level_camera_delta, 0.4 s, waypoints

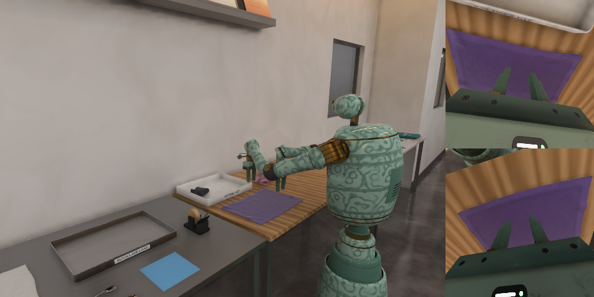R 323 572 1500, -1 100 1, -72 0 -70, 40. L 172 572 1659, 0 100 -1, 72 1 69, 39. Base. Camera 706, 0 22 98, 100 1 0

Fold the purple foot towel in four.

R496614501499495499500 L494618493500496500500 B500500500
